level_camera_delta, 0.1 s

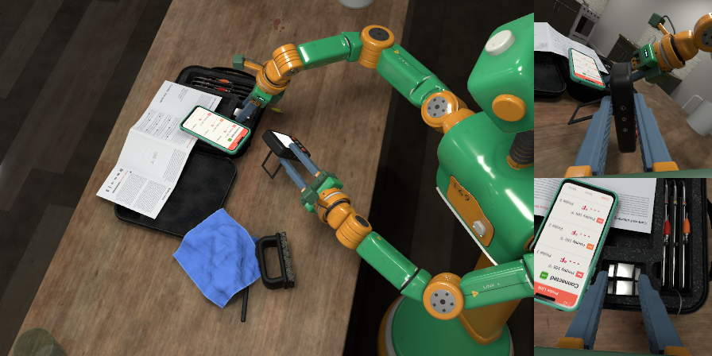R -131 1163 939, -48 86 16, 33 1 94, 35. L -28 1106 768, -52 7 85, 64 -63 45, 25. Camera 2124, -6 84 54, 100 7 0

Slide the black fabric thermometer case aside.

R513501488500506500504 L500499499500500500476
